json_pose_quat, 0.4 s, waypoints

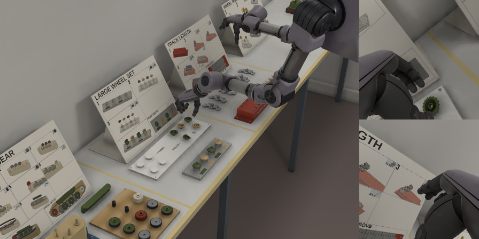R 760 -148 239, 34 -5 -94, 94 -6 34, 96, tips 15 -12 123, 26 105 124, 5 106 125, -16 106 122, -40 102 103. L 566 279 61, 4 1 -100, -95 -32 -4, 41, tips 15 -19 124, 23 -75 125, 5 -75 125, -11 -40 66, -27 -37 59. Base. Camera -899 1566 1274, 64 -54 -54, -64 -77 1
{"right": {"position": [0.760, -0.148, 0.239], "rotation": [0.134, 0.721, 0.671, 0.108], "gripper": 0.096, "thumb": [0.015, -0.012, 0.123], "index": [0.026, 0.105, 0.124], "middle": [0.005, 0.106, 0.125], "ring": [-0.016, 0.106, 0.122], "little": [-0.040, 0.102, 0.103]}, "left": {"position": [0.566, 0.279, 0.061], "rotation": [0.015, -0.813, 0.582, -0.011], "gripper": 0.041, "thumb": [0.015, -0.019, 0.124], "index": [0.023, -0.075, 0.125], "middle": [0.005, -0.075, 0.125], "ring": [-0.011, -0.040, 0.066], "little": [-0.027, -0.037, 0.059]}, "base": [0.000, 0.000, 0.000]}

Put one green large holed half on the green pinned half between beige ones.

{"left": {"position": [0.566, 0.279, 0.031], "ring": [-0.012, -0.040, 0.065], "little": [-0.027, -0.038, 0.059]}}
